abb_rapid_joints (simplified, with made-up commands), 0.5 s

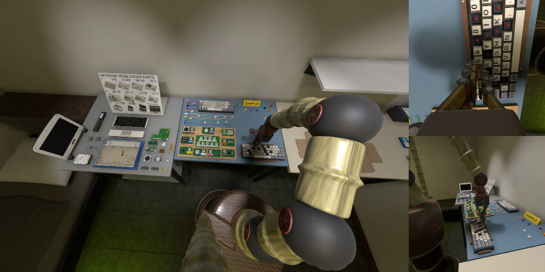R joints -9 14 43 94 1 28 75, 527 77 56, 0 0 -100, -92 -39 0, 1. Torso joints 248. Base. Camera 35 222 919, 40 21 -90, 46 -89 0
MoveAbsJ [-8.6,14.2,43.4,94.3,0.6,27.9,75.4], v10, fine, tool0;
g_MoveTo 1.0;
Set_torso [248.4];
Set_base [0.0,0.0,0.0];

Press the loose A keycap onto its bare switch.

MoveAbsJ [-7.3,21.0,38.5,84.8,0.4,35.2,89.3], v150, fine, tool0;
g_MoveTo 27.4;
Set_base [-0.1,0.0,0.0];
